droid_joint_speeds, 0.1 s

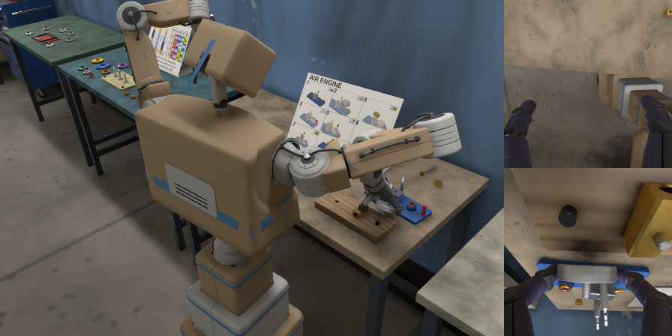R joints 113 46 -131 139 -65 -39 95, 375 -321 909, 51 -7 -86, 14 99 0, 63, tips 0 -41 146, 0 38 146. L joints 170 36 -142 108 -85 54 -135, 302 361 1186, 0 0 -100, 0 -100 0, 126, tips 0 75 146, 0 -74 147. Torso joints 501. Base. Camera -673 -767 1794, 60 58 -55, 66 -75 -7

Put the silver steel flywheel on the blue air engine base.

[0.48, -0.24, 0.24, 0.15, -0.31, 0.58, -0.05, 0.62, 0.000, 0.000, 0.000, 0.000, 0.000, 0.000, 0.00, 0.00, 0.00, -0.01, 0.00, 0.00, 0.00, 0.00, 0.000, 0.000, 0.000, 0.000, 0.000, 0.000, 0.000, 0.000, 0.000, 0.00]
